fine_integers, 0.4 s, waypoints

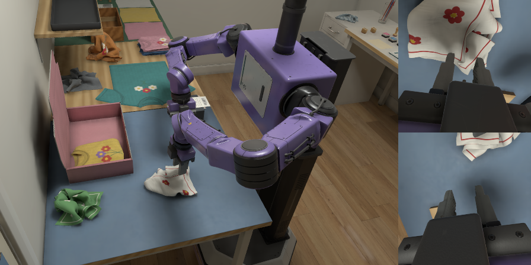R 348 -61 107, 1 30 -95, 100 -2 0, 34. L 389 59 59, 2 -12 -99, 17 -98 12, 33. Base. Camera 631 825 896, -28 -71 -64, -95 31 7
34771,-6115,10721,-20825,-20402,-3214,3446,38915,5925,5939,30073,2656,74,3308,0,0,0

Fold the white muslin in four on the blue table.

34763,-6113,10705,-20812,-20395,-3199,3446,38881,5401,2644,30080,2642,72,3309,-1,-1,1
